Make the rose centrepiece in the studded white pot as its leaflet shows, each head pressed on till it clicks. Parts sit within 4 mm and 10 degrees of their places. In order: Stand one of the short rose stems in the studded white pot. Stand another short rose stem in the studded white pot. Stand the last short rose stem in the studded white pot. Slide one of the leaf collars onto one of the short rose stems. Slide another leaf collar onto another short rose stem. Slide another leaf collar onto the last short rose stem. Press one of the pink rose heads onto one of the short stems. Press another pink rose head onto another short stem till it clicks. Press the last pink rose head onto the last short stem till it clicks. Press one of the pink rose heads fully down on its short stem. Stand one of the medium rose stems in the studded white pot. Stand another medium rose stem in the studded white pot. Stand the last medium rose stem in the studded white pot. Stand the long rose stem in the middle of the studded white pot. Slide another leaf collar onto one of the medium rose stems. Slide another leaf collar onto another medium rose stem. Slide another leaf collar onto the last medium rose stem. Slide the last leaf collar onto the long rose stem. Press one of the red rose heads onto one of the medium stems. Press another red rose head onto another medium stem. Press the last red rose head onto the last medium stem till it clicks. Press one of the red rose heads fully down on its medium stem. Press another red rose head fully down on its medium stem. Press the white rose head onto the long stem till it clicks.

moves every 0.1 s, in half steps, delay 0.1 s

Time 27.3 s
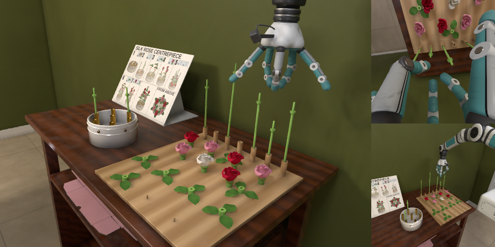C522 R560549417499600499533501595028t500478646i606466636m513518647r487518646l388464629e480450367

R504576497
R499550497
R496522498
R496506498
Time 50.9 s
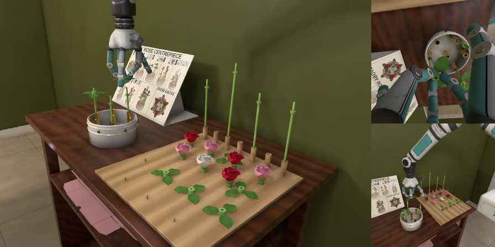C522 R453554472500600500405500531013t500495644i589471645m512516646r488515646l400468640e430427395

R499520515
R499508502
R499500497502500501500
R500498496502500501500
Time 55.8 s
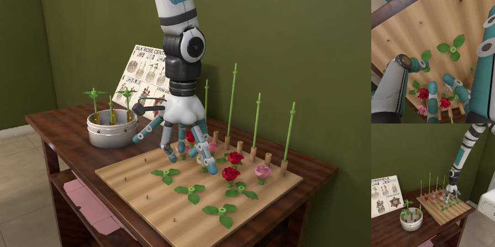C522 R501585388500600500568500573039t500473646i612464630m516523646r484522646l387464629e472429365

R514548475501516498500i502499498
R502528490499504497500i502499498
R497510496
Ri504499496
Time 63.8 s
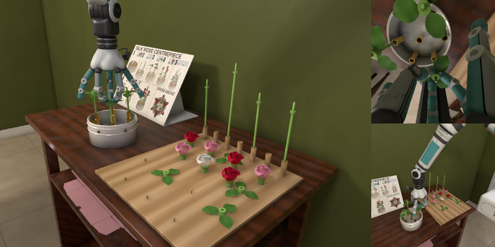C522 R443566451499600499522499402019t500490646i596469643m514517646r487515647l410470644e427422392

Rt500488501i512496491m503506501l488496493
R500486496t500491501i509497493r499503500l485495490
R500466496m500501501r501500500l487496491
R502454496i504499497m499499500l490497492
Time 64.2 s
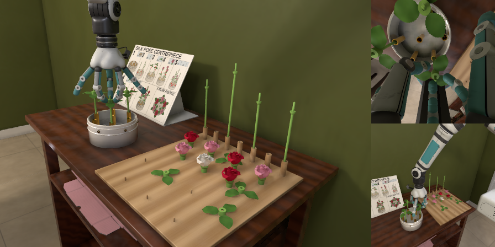C522 R444562451499600499522499402035t500478647i604466637m517523647r485520646l393465634e427419390

R501452498i505498496m498499500r502498500
R499464497m498498500r501499500l497499498
R499482497i504499496m498498500
Ri504499496m498498500
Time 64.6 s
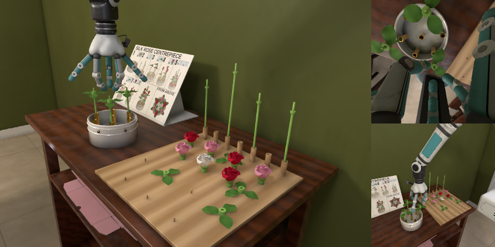C522 R444555451499600499522499402032t500477647i609465633m515521647r486519647l388463629e426415387

Ri504499496m498498500
hold
Rt500497501i501500499m501502501r498503501l501500501
Rt500481505i493502505m511515505r489516505l507502506
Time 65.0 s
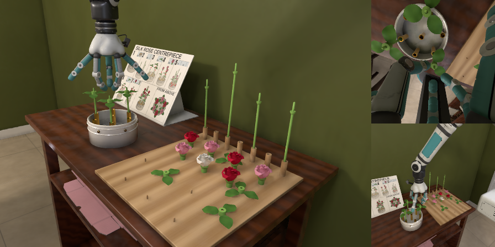C522 R444555451499600499522499402031t500477647i612464630m514519647r486519647l387463629e426415387

Rt500460506i484505513m525534506r475535506l517506513
Rt500446500i477507515m534546500r467546500l523508515
Rt500454495i480507512m529539495r471539495l520507512
Rt500471493
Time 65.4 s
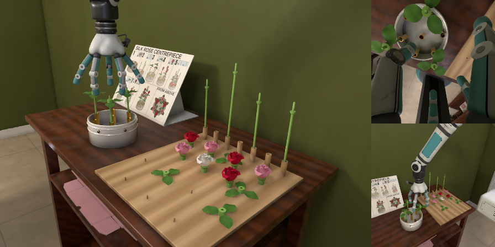C522 R444555451499600499522499402139t500422650i591470644m546563651r455563651l409471644e426415387

Rt500487496
hold
Rt500499500i499500500
R502496496t500506500i497500500m499499499r501499499l503501500
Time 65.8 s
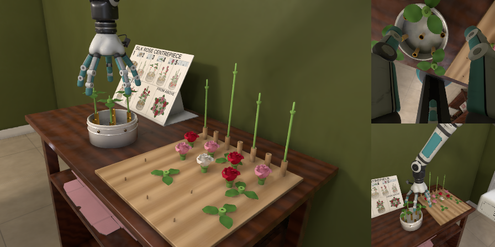C522 R444555451499600499522499402158t500409646i586472646m553572647r447572647l413472647e426415387

R513494491500498500500t500513500i495501500m497496500r503496500l506502500
R529492485500496500500t500512500i492502500m495494500r505494500l508502500
R549500476500492500500t500509500i491503500m495493500r506493500l509503500
R565512469500490500500t500506500i490503500m494492500r506492500l510503500
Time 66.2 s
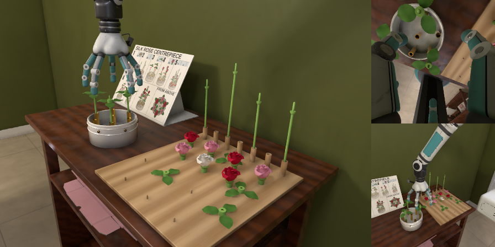C522 R448554449499600499524499403146t500422647i579474647m548567647r451567647l421474647e428414386

R579524464500488500500t500505500i490503500m494492500r506491500l510503500
R587532461503488499500t500504500i490504500m494492500r506491500l510503500
R589536460503486499500t500504500i490504500m494492500r506491500l510503500
R590538458501486498500t500505500i489504500m494491500r506491500l510503500
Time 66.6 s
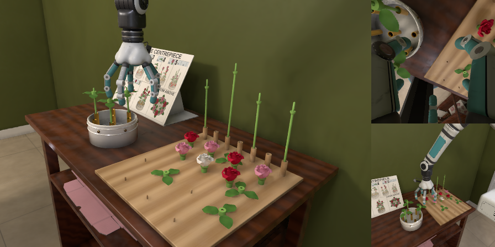C522 R466561441499600499533500406125t500429647i566478647m541557647r459556647l434478647e437417385

R589542460501486498500t500506500i489503500m494491500r506491500l510503500
R588546459500488500500t500507500i489503500m494491500r507491500l510503500
R584548462501488498500t500508500i489503500m493491500r507491500l511504500
R579550464501488498500t500508500i489504500m493491500r507491500l511504500
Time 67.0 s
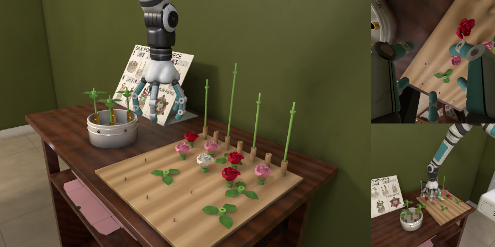C522 R488572432499600500544500410100t500438647i552483647m533545647r468544647l447483647e453427383

R565552469501490498500t500508500i490504500m493491500r507491500l511504500
R551552475501492498500t500509500i495502500m497496500r503496500l505502500
R532542484t500510500i496501500m497496500r503496500l505501500
R515532492t500510500
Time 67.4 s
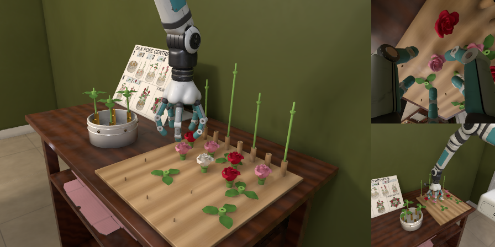C522 R500583427499600500549500413082t500447647i544486647m528538647r473537647l456486647e460436382

R504516495t500508498i487504496m491488496r508489496l513504496
Rt500501500i499500500m499499500r500499500l501500500
Rt500501500i501500500m500500499r500501500l499500500
Ri505498501m503505501r497505501l495499501
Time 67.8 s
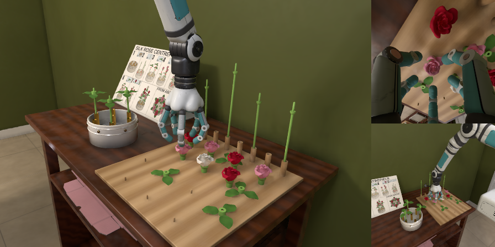C522 R501586427500600500549500413067t500455646i538488646m523532646r477532646l462487646e462440383

R500502500i499500500m499499500r501499500l501501500
R500516500500498500500t500504500i495502500m497495500r503495500l506502500
R500532500t500507500i491503500m494492500r506492500l509503500
R500546500t500510500i490504500m494491500r507491500l511503500
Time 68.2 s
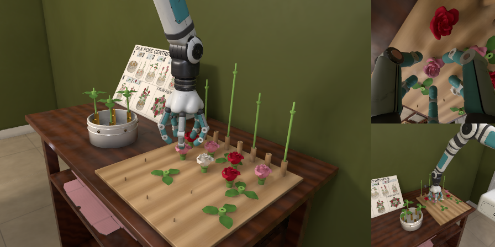C522 R501590427500600499550500413061t500459647i536488646m522530646r478530646l464489646e463443384

R501550498t500511500i489503500m494491500r507491500l511503500
R499546497t500511500i489503500m494491500r507490500l511504500
R499534497t500511500i489503500m493491500r507490500l511504500
R499518497503500499500t500511500i489504500m493491500r507490500l511504500
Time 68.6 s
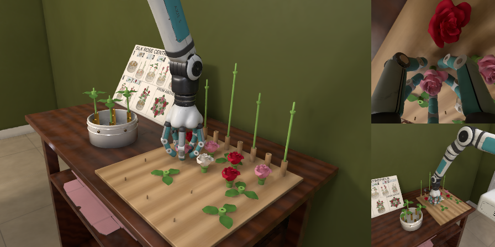C522 R501599427500600499550500413038t500471647i525492647m516521646r485521647l475492647e464450385

Rt500511500i489504500m493491500r507490500l512504500
Rt500511500i493503500m497496500r503495500l506502500
Rt500505500i495502500m497495500r503496500l506502500
Rt500505499i496501499m497496499r501498499l502500499
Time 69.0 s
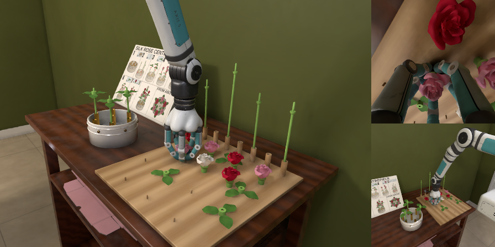C522 R501601427500600500550500413015t500484647i515495647m509513647r491512647l486496647e465452386

Rt500507496i488504493m493490494r508489493l513504493
Rt500517489i476508482m486480483r516478481l525508481
Rt500523483i468510473m481474473r520472472l533511472
Rt500516489i475508482m485480482r516478481l526508481
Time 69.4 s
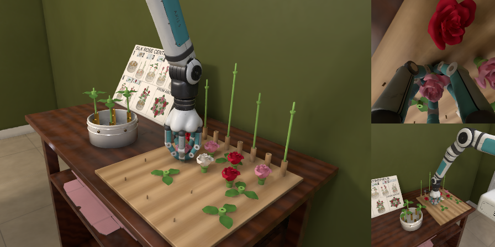C522 R501601427500600500550500413010t500487645i512496646m508510646r493510646l488496646e465452386

Rr516478481l526508481
Rt500518488i473509479m484478480r517476478l528509478
Rt500519487i472509477m483477478r518475476l529510476
R499496497i471509477r518474476l530510476
R499484497
R499470497
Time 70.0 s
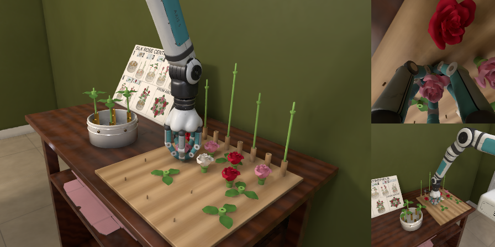C522 R501600427500600500550500413009t500487645i512496646m508510645r493510646l488496646e464452386

R497454501500498500500
R489440504500494500500
R472422513500486500500
R451410524500476500500
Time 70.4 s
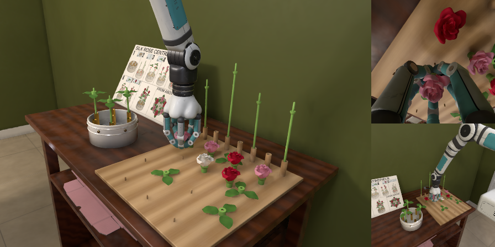C522 R498587429500600501555500416009t500487645i512496646m508510645r493510646l488496646e460440384

R432412537500466500500t500521486i470510475m481476476r519472474l532510474
R415420544497458501500t500523483i466511471m479473472r521470469l535511469
R406432551497454501500t500526480i464512466m478470467r523467464l538512464
R402440553499450502500t500527479i462512464m477469465r524467462l539512462
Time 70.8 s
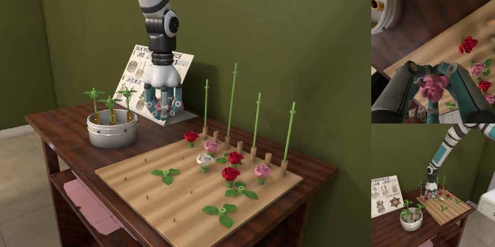C522 R483571438501600500574499433009t500488645i512496645m507510645r493510646l489496646e451428385

R399448554499448502500
R397454555499448502500
R394458556502448501500
R394460556502446501500
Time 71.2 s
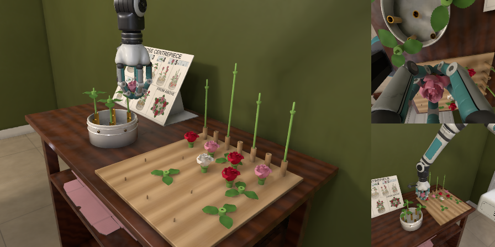C522 R460560450501600500595499468008t500488645i512496645m507510645r493510646l489496646e436421388

R394462556499446502500
R395468559499446502500
R399482554499450502500
R413496545502456501500t500524482i464512467m478471468r522468465l537512466
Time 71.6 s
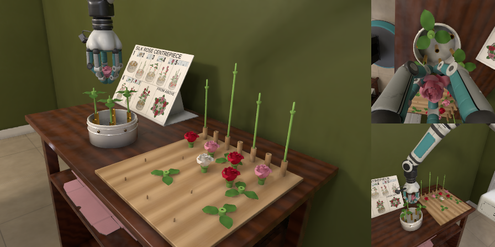C522 R433553465500600499599500513008t500488645i512496645m507510645r493510646l489496646e420420392

R442510530502470501500t500525481i464512466m478470467r522467464l537512464
R469522514501484503500t500521486i469510474m481475475r519471472l532510473
R488516503t500518488i471509477m482477478r518474475l530510476
hold
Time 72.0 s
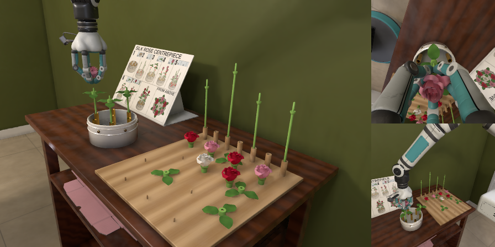C522 R425556470500600499596500528009t500488645i512496645m507510645r493510646l489496646e416424395

hold
hold
R501498498
R501504498501500498500
R503514499
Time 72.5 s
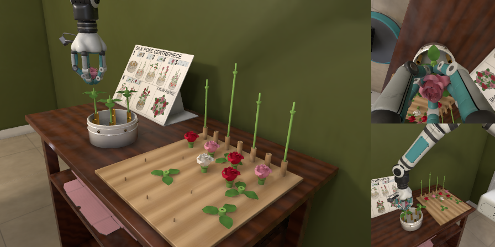C522 R425557470500600500596500528009t500487645i512496646m507510645r493510646l489496646e416424396

R503520499
R502520496
R502518496
R501514498
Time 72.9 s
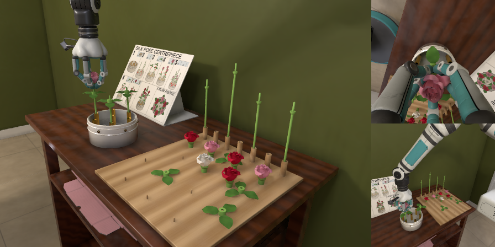C522 R425561470500600500596500528009t500487645i512496646m507510645r493510646l489496646e416427397

R501512498
R499510497
R498514495t500521486i468510473m480474474r520471471l533511471
R498518495t500524483i465511468m478471469r522468466l536512466
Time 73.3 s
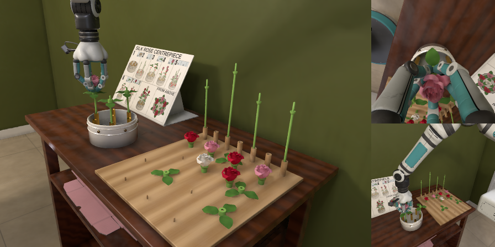C522 R425563471500600501596499528009t500488645i512496645m507510645r493510646l489496646e416429398

R499512493497500496500t500526479i462512463m477469464r523466461l539512461
R501498494495500491500t500527478r524467462l539512462
R500494496495500491500
R500494496t500527479
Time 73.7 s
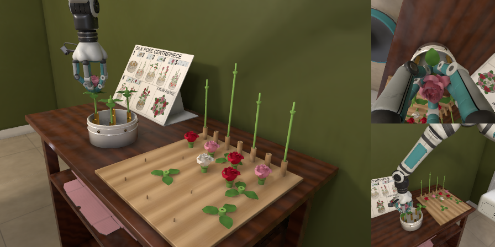C522 R425563470503600499596497528008t500488645i512496645m507510645r493510646l489496646e415429398

Rt500522484i467511472m480473472r521470470l534511471
R500494496t500519487i471509477m483476477r518474475l530509476
hold
hold
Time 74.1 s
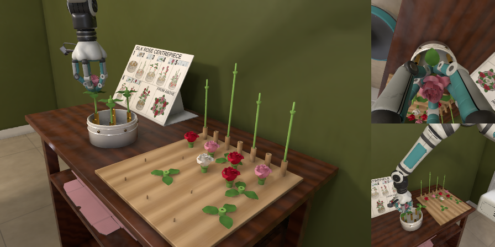C522 R425563470505600498596496528009t500488645i512496645m508510645r493510646l489497646e415429398

R499500497500504500500t500517489i474509480m484479481r516476479l527509479
R500502496500508500500t500511494i481507488m488485488r512482487l520506487
R500502496500506500500t500508496i486505492m491490492r509487491l515505491
Rt500505497i490504494m494493494r506490493l512503493
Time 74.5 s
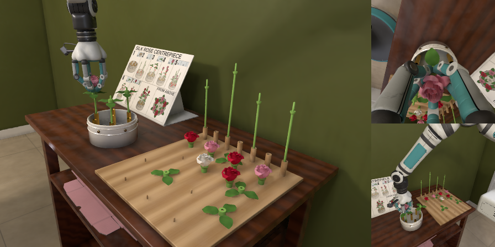C522 R425563470505600498597496525009t500487645i512496646m508510645r493510646l488496646e415429398

Rt500504498i491503495m494494496r505491494l510503494
Ri492503496m495495496r505492495l509503495
Rt500502499i494502497m496497498r503494496l507502496
R502500496t500501499i496502498m497498498r503495497l506502497
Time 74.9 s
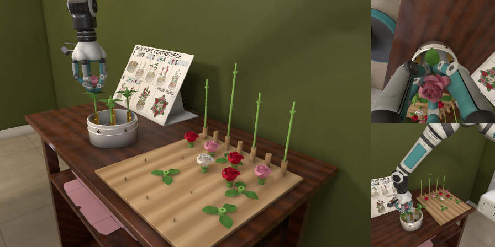C522 R425563470505600498597496524011t500486646i513496646m508511646r493510646l488496647e415429398

Rt500501500m498498499r502495498l505501498
Rt500501500i497501499m499499499r502496498l504501498
Rt500501500i498501499
Rr502497498l504501498
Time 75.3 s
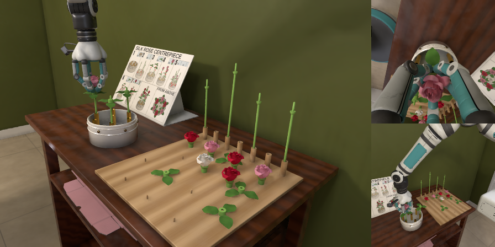C522 R425563470505600498597496524012t500485646i513496646m508511646r492511647l487496647e415429398

Rt500500499i498501499l503501498
Rt500500499i499501499m499500500r501498499l502501499
Rt500501500i499500500r500499500l501500500
Rt500500501i501500500m500501500r499500500l500500501
Rr500501500l499500500
Rt500499500m501501500r499501500
Rt500498500i501499500m501501500l499500499
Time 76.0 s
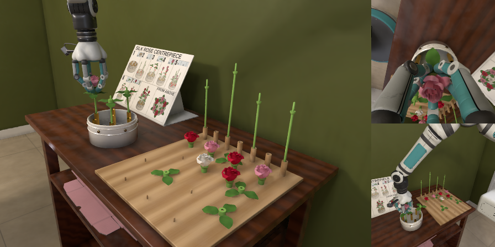C522 R425563470505600498597496524015t500485647i515495647m509513646r491512647l486495647e415429399

Rt500497500i502499500m502502500r499502500l498499500
Rt500498500i502499500m501501500
Rr499502500l498499500
Rr499502500l498500500
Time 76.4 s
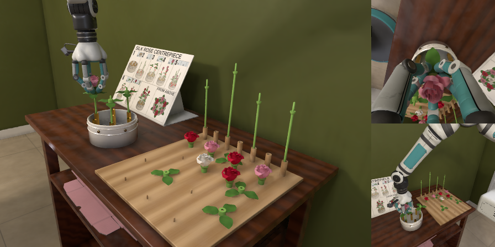C522 R425563470505600498597496524019t500482647i517494647m510514646r490514647l484495647e415429399

hold
Rl499500500
hold
Rt500498500i501500500m501502501r499501500l498499500
Rt500495500i505499500m503505501r497504500l495498500
R500496496t500492500i508497500m505507500r495506500l492497500
R502496496501500503500t500490500i510497500m507509500r493508500l490497500
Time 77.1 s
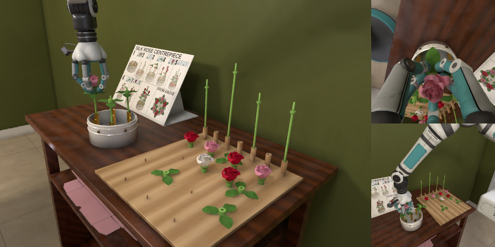C522 R425563470505600498597496524026t500479647i519494647m512517647r488517647l480493647e415429399

R501496498504500506500t500489500i511496500m507509500r493509500l489497500
R501496498504500506500t500489500i511496500m507510500r493510500l489496500
R502496496502500505500t500489500i512496500m507510500r493510500l489496500
R500496496t500492500l491497500
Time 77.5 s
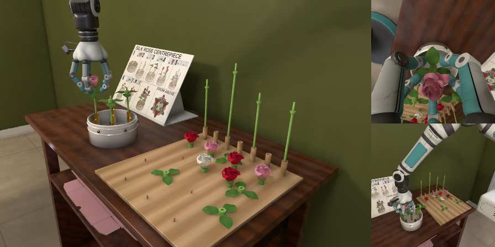C522 R426563470501600499597499524056t500464647i534489646m521529646r479529647l466489647e416428398

R499492497
R499486497
R499480497m501501500r499501500l499500500
R501470498
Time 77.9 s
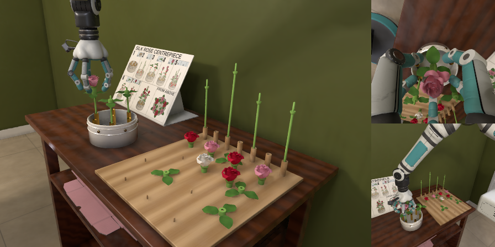C522 R425560470500600499597500524065t500459647i539487647m524533647r476533647l461487647e416426397

R501462498
R500458496
R499458497
R499466497
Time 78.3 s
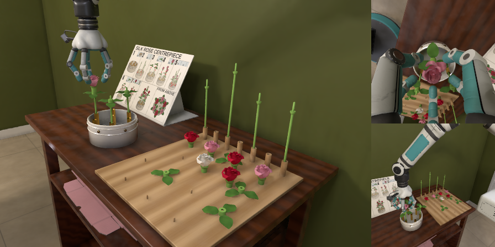C522 R426553470500600500597500524066t500459647i539487647m524533647r476533647l461487647e416423395

R499474497
R500486496
R501494498
hold
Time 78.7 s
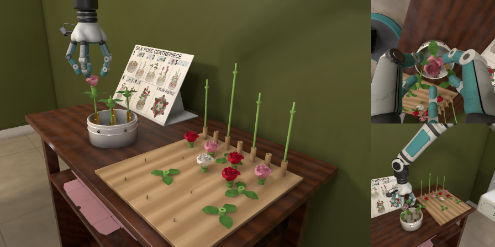C522 R425549470500600499597500524066t500459647i539487647m524533647r476533647l461487647e416420393

hold
R509482491502500501500
R524470482
R551472466502498501500
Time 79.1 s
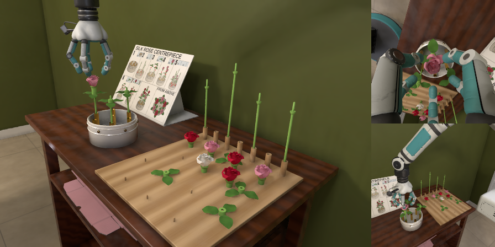C522 R427546469500600500597500524066t500459647i539487647m524533647r476533647l461487647e416419392

R578486452500496500500
R595502443500496500500
R604514438502494501500
R606520435502494501500
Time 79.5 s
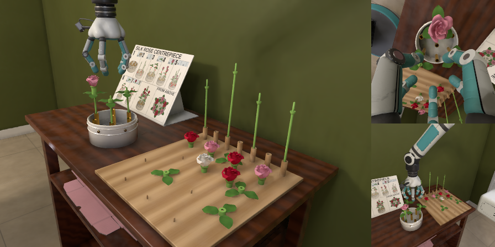C522 R445545459500600501596500527066t500459647i539487647m524533647r476533647l461487647e424414386

R606524435500494500500
R605526436500496500500
R602528437501496498500
R602528437501494498500
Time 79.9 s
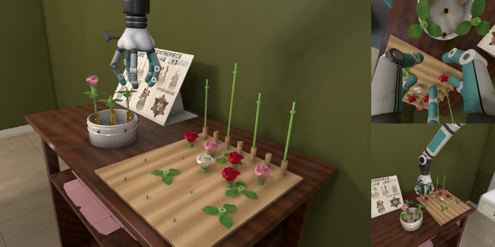C522 R471552444499600502595501532066t500459647i539487647m524533647r476533647l461487647e439414381

R605530436502494501500
R605528436502496501500
R605528436501496498500
R604528438501494498500
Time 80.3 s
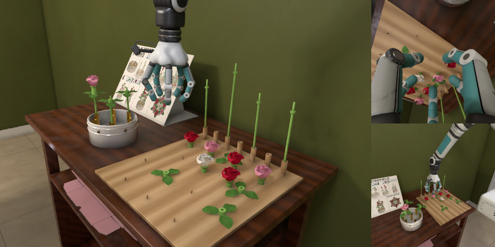C522 R492558432498600503594501535066t500459647i539487647m524533647r476533647l461487647e450418378

R602528437501494498500
R602528437503496499500
R605530436503496499500
R605532436500494500500
